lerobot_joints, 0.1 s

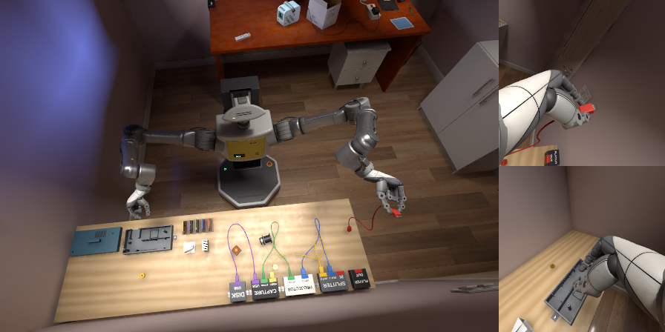R joints 138 126 -113 121 -114 84 -77, 472 -540 244, 55 15 -82, 26 -97 0, 12, tips 15 31 134, 16 71 136, 7 47 80, -11 44 71. L joints 148 86 -110 89 -120 78 -41, 652 461 572, 96 -1 -30, -1 -100 0, 6, tips 16 -36 134, 17 -67 135, 7 -49 67, -11 -47 60. Torso joints 453. Base. Camera 816 -18 1335, -45 2 -89, 10 99 -3
{"right_j1.pos": 138.4, "right_j2.pos": 126.1, "right_j3.pos": -112.8, "right_j4.pos": 120.6, "right_j5.pos": -113.6, "right_j6.pos": 84.4, "right_j7.pos": -76.9, "right_grip.pos": 12, "right_thumb_x.pos": 15.3, "right_thumb_y.pos": 30.7, "right_thumb_z.pos": 134.3, "right_index_x.pos": 16.1, "right_index_y.pos": 70.9, "right_index_z.pos": 135.6, "right_middle_x.pos": 6.7, "right_middle_y.pos": 46.9, "right_middle_z.pos": 80.1, "right_ring_x.pos": -10.7, "right_ring_y.pos": 43.6, "right_ring_z.pos": 71.2, "left_j1.pos": 147.7, "left_j2.pos": 86.1, "left_j3.pos": -110.4, "left_j4.pos": 88.9, "left_j5.pos": -119.9, "left_j6.pos": 78.3, "left_j7.pos": -41.1, "left_grip.pos": 6, "left_thumb_x.pos": 16.2, "left_thumb_y.pos": -35.9, "left_thumb_z.pos": 134.0, "left_index_x.pos": 16.6, "left_index_y.pos": -66.9, "left_index_z.pos": 135.1, "left_middle_x.pos": 7.5, "left_middle_y.pos": -48.8, "left_middle_z.pos": 67.0, "left_ring_x.pos": -11.0, "left_ring_y.pos": -46.6, "left_ring_z.pos": 59.9, "t1.pos": 452.9, "forward.pos": 0.0, "left.pos": 0.0, "turn_left.pos": 0.0}

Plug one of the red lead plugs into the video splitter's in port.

{"right_j1.pos": 138.4, "right_j2.pos": 126.1, "right_j3.pos": -112.8, "right_j4.pos": 120.6, "right_j5.pos": -113.7, "right_j6.pos": 84.4, "right_j7.pos": -76.8, "right_grip.pos": 11, "right_thumb_x.pos": 15.4, "right_thumb_y.pos": 30.8, "right_thumb_z.pos": 134.3, "right_index_x.pos": 15.9, "right_index_y.pos": 70.6, "right_index_z.pos": 135.6, "right_middle_x.pos": 6.7, "right_middle_y.pos": 46.8, "right_middle_z.pos": 79.9, "right_ring_x.pos": -10.7, "right_ring_y.pos": 43.7, "right_ring_z.pos": 70.6, "left_j1.pos": 147.9, "left_j2.pos": 93.1, "left_j3.pos": -111.4, "left_j4.pos": 101.8, "left_j5.pos": -122.6, "left_j6.pos": 81.6, "left_j7.pos": -35.7, "left_grip.pos": 0, "left_thumb_x.pos": 22.1, "left_thumb_y.pos": -59.8, "left_thumb_z.pos": 125.0, "left_index_x.pos": 20.5, "left_index_y.pos": -44.1, "left_index_z.pos": 126.2, "left_middle_x.pos": 7.4, "left_middle_y.pos": -48.8, "left_middle_z.pos": 67.0, "left_ring_x.pos": -11.0, "left_ring_y.pos": -46.6, "left_ring_z.pos": 59.8, "t1.pos": 453.4, "forward.pos": -0.1, "left.pos": 0.1, "turn_left.pos": 0.0}
